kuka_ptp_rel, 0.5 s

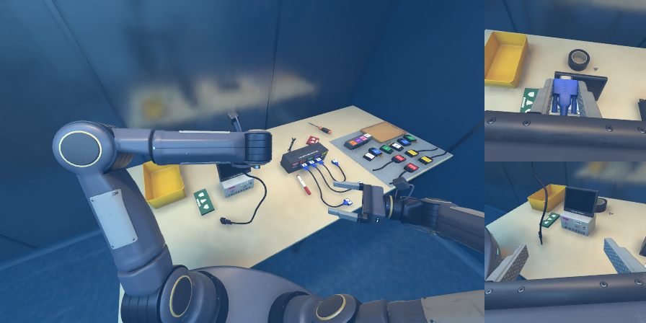R joints 46 11 11 113 49 77 50, 390 -239 1144, 31 89 -34, 94 -34 -3, 110. L joints 7 31 64 105 91 -99 107, 479 132 1227, 64 47 -61, 59 -80 0, 33. Torso joints 589. Base. Camera 52 13 1605, 69 12 -71, 17 -99 0

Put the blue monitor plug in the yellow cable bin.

R: PTP_REL {A1 0.00, A2 0.10, A3 0.00, A4 0.01, A5 0.00, A6 -0.08, A7 -0.06}
L: PTP_REL {A1 5.94, A2 -11.10, A3 5.39, A4 -10.21, A5 3.68, A6 -0.88, A7 -16.70}
L: GRIP(0.0)
